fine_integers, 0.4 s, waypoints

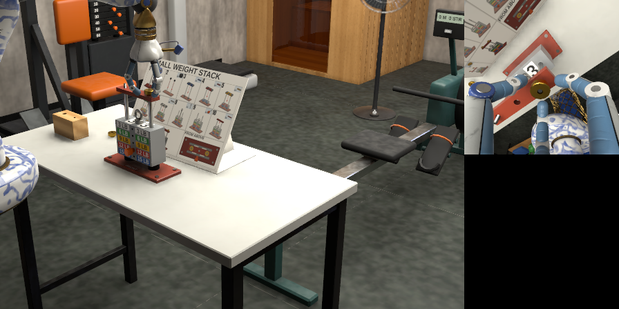R 492 -201 258, 0 0 -100, -95 -33 0, 45, tips 0 -32 146, 27 14 146, -25 16 146. Base. Camera -610 -1532 773, 68 62 -39, 67 -74 0
49165,-20132,25773,25559,-18234,-26,4515,0,-3163,14619,2688,1426,14614,-2475,1634,14573,0,0,0

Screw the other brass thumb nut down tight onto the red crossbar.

49234,-18817,28752,26456,-16905,-23,4803,0,-3183,14668,2822,1523,14611,-2791,1568,14619,0,1,0
